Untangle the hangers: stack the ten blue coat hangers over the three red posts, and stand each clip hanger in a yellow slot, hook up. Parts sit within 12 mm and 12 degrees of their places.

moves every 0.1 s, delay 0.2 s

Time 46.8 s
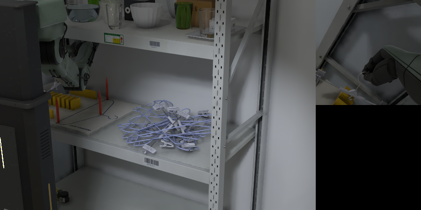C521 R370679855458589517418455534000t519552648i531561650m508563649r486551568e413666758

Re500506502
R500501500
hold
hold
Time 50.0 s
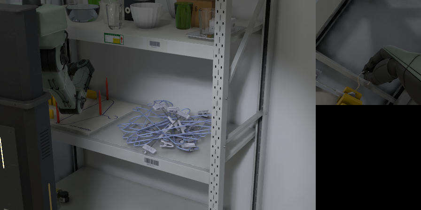C521 R362696861447576537438435544000t520552648i531562650m508563649r486551568e410686745

Rt501508497i498495498m499496498r500501499
R500500500t501510497i498494498m499495498
hold
Rt501504498i499499499m500500499r501499503
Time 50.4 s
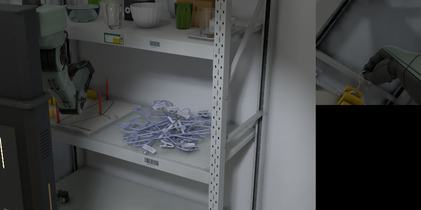C521 R363697860447576537438435544000t519553648i531562650m508563649r486552568e410686745

Rt501492500i501508500m501508500r501497508
Rt500484501i501512501m501513501r500499508
Rt500484501i500508499m500512501r500498508
Rt500490501i499508500r500499505
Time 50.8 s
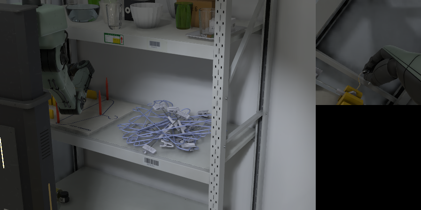C521 R363697860447576537438435544004t520546648i531569650m508570649r487550575e410686745

hold
hold
hold
hold
